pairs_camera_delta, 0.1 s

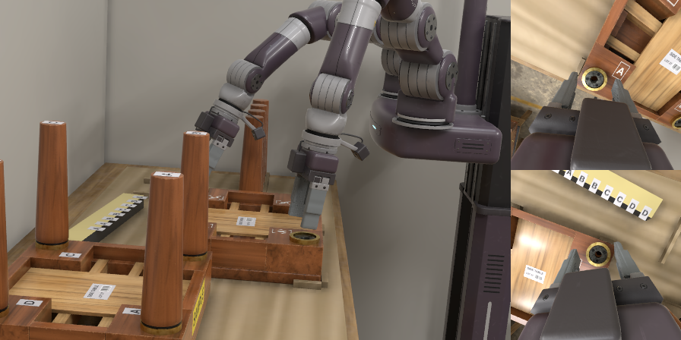R -127 -3 1823, -47 88 -2, -45 -22 87, 66. L 86 82 1528, -21 96 18, -25 -23 94, 66. Base. Camera 1391, 6 -97 -22

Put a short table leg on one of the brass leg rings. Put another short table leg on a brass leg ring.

R: position x=+0 y=-2 z=+0 | L: position x=+0 y=-2 z=+0 rotation rx=-0.1 ry=+0.0 rz=-0.1 | base forward=+0 left=+0 turn_left=+0.0
